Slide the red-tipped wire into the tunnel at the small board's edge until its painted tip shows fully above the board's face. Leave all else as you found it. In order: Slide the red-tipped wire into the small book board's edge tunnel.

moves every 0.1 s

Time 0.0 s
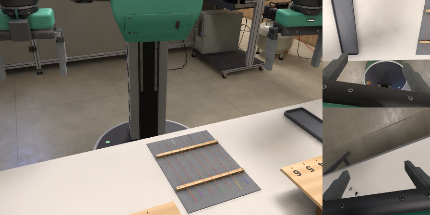C531 R435570400500600500598500518110e367528463 L578573422500600500402500482110e634530496

R500499501500500500460 L500499501
R507500500499505500460
R517502497498513499460
R531505493496523497460
R544508490494534496460
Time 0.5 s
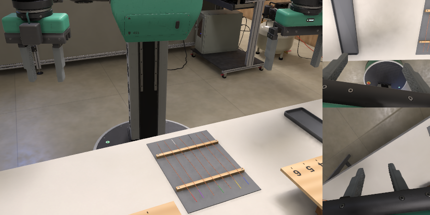C531 R445572397502600495600497492037e371528460 L578573422500600500402500482110e634530496

R550510489493541495462
R550511489493542493500e528498481
R548511489494542491500e527499483
R546511489494542489500e529499483 L500499502
R543511490495541488500
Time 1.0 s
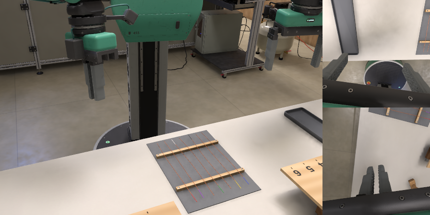C531 R471578390508598480563480425009e385527450 L578573422500600500402500482110e634530496

R542512490495541487500
R540513490496541486500
R537513491496541485500
R535513491496540484500
R533514492497540483500
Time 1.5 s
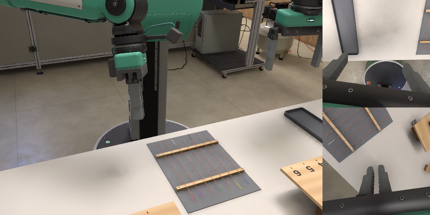C531 R492586384513593466485467407009e399531442 L578573422500600500402500482110e634530496

R531515492498539481500
R529515493498538480500e520513492
R526516494499538479500
R523514494499535480500
R519513495499531481500
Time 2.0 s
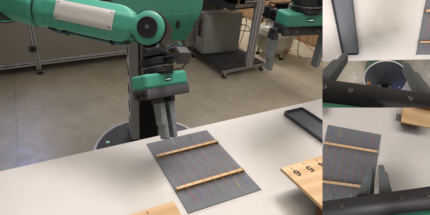C531 R507595380518586453420484441009e409538438 L578573422500600500402500482110e634530496

R514511497499524484500
R510508498500518487500
R507505499500513491500
R504502500500508495500
R501501501
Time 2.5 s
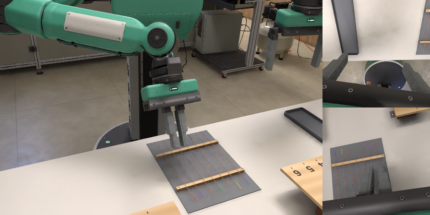C531 R511598378519583448406500465009e412545437 L578573422500600500402500482110e634530496

hold
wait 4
R498498501
hold
hold
hold
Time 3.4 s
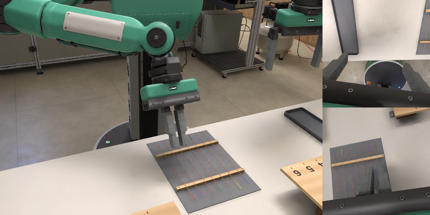C531 R511598379520583448406500465009e412545437 L578573422500600500402500482110e634530496

R502504495
R504510488500499500500
R505516484500497500500
R505520484499496500500
R504522489499497500500e509512499
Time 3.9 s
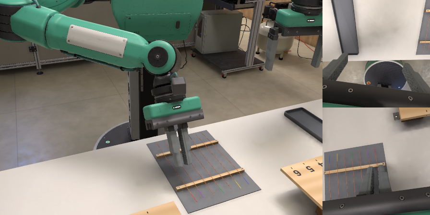C531 R513606371521583448408499461009e416549436 L578573422500600500402500482110e634530496

R502520494e508511499
R501517498e504508500
R500514500e504510500
R499508500e503507500
R499506501
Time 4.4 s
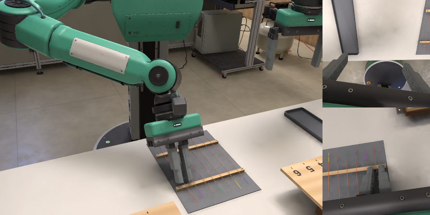C531 R514614370522583448408499460009e418553436 L578573422500600500402500482110e634530496

hold
hold
hold
R499499501500500499490
hold
hold
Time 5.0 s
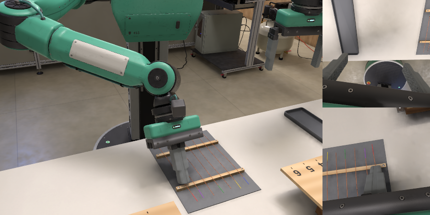C531 R514615370522583448408500460000e418554436 L578573422500600500402500482110e634530496

hold
R499495500
R498487500
R492477499499500500500
R483470497497500499500
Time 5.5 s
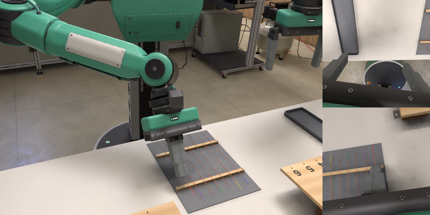C531 R511609369522582447408500460000e416551436 L578573422500600500402500482110e634530496

R473468492494501497500
R464474488490501496500
R462483486488501495500e462498511
R464491485488501494500
R471499485489501495500
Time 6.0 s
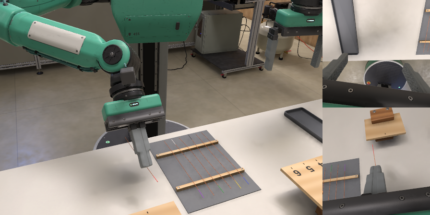C531 R493599362528568432407500462000e397549442 L578573422500600500402500482110e634531496

R480505485491501497500
R489507487494501498500
R496507490
R499505494499500499500
hold
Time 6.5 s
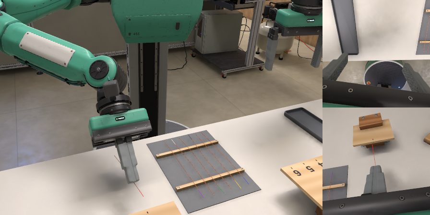C531 R489602357529562427407500463000e393553443 L578573422500600500402500482110e634531496

hold
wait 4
R501499501
hold
hold
hold
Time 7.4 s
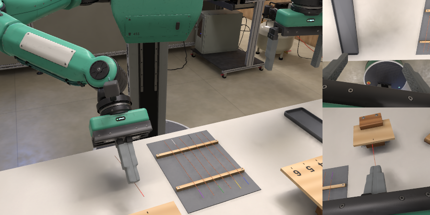C531 R489602357529562427407500463000e394554443 L578573422500600500402500482110e634531496

R501503497
R502507493
R502508493
R501505495
R501502497
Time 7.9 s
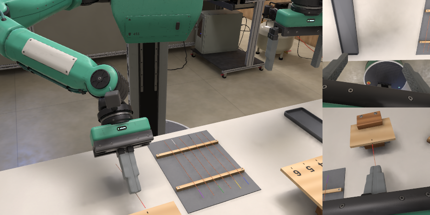C531 R490606353529562427407500463000e396555443 L578573422500600500402500482110e634531496

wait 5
R499499501
hold
R499499501
hold
hold
hold
R500499500
hold
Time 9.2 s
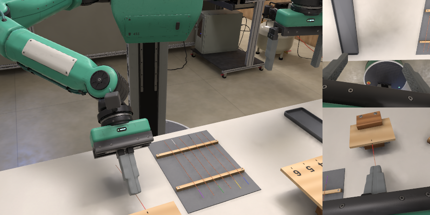C531 R490606353529562427407500463000e396556442 L578573422500600500402500482110e634531496

R500499500
R500499500
R500499500
R500500500
R500499500e503496499
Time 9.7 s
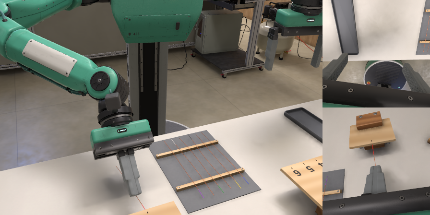C531 R490606352529562427407500463000e397556442 L578573422500600500402500482110e634531496

R500499499e505497498
R501498499
R501499500
R501497498
R501497497499500499500
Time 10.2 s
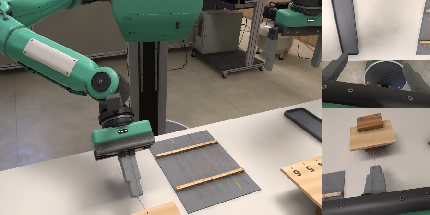C531 R491606351529562427407500463000e398555442 L578573422500600500402500482110e634531496

R501498496
R501498496498499499500
R502497496
R502498496499500500500
R502497496498501500500
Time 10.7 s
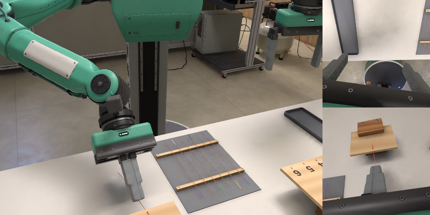C531 R492605348530560426407500462000e399555441 L578573422500600500402500482110e634531496

R502497497498500499500
R502498497
R501498496498500499500
R502497496
R501497496498500499500
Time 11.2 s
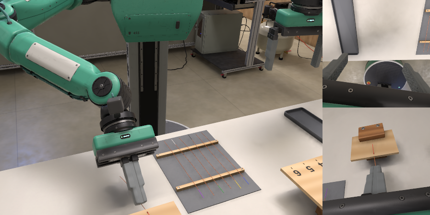C531 R493604346531557424407500462000e401557441 L578573422500600500402500482110e634531496

R501497496
R501498497498500500500
R502497497498500499500
R502497497498500499500
hold
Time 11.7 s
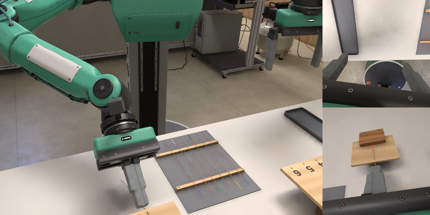C531 R494603343531554422407500462000e402558441 L578573422500600500402500482110e634531496

hold
R500499501
hold
R500499501500500500530
hold
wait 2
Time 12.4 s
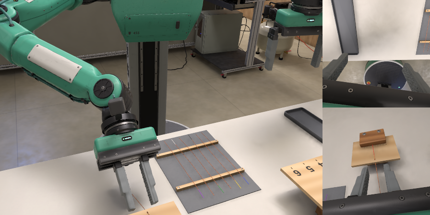C531 R494603343531554422407500462030e402558441 L578573422500600500402500482110e634531496

R499498501
R498494505
R496488510
R493481516e488489503
R490475521
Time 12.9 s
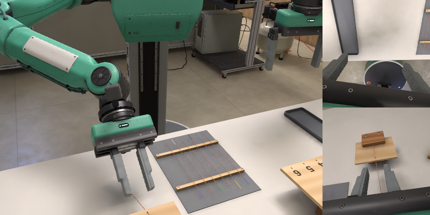C531 R492597348531554422407500462030e398555442 L578573422500600501402500482110e634531496

R489470526
R489469527
R490474523
R493482516
R497490509e495492502
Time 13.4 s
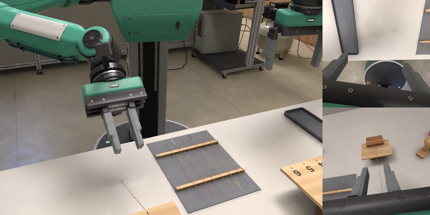C531 R487585360532554422407500462030e388549446 L578573422500600500402500482110e634531496

hold
hold
hold
hold
hold
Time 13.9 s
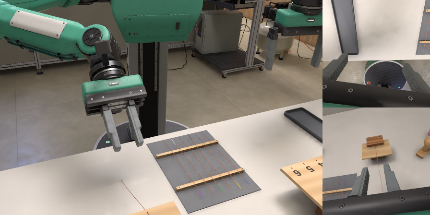C531 R487584360532554422407500462030e387547446 L578573422500600500402500482110e634531496

hold
hold
hold
hold
hold
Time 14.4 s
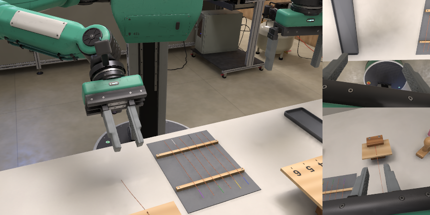C531 R487584360532554422407500462030e387547446 L578573422500600500402500482110e634531496

done
